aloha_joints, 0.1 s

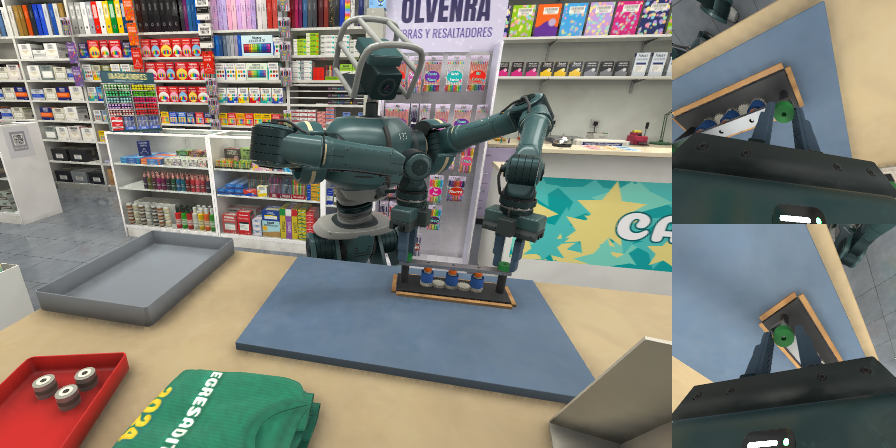R joints 104 28 -101 110 -81 82 -136, 401 -71 105, 1 0 -100, -58 81 -1, 31. L joints 116 20 -125 83 -61 70 163, 516 112 105, 0 0 -100, 93 38 0, 26. Torso joints 365. Base. Camera 1043 -482 454, -88 32 -35, 34 94 1
[2.020, 0.347, -2.190, 1.454, -1.065, 1.217, 2.838, 0.23, 1.811, 0.494, -1.769, 1.912, -1.406, 1.427, -2.378, 0.28, 0.365, 0.000, 0.000, 0.000]

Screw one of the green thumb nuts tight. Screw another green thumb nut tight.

[2.020, 0.347, -2.190, 1.452, -1.066, 1.216, 2.837, 0.00, 1.810, 0.494, -1.769, 1.912, -1.406, 1.427, -2.378, 0.00, 0.365, 0.000, 0.000, 0.000]
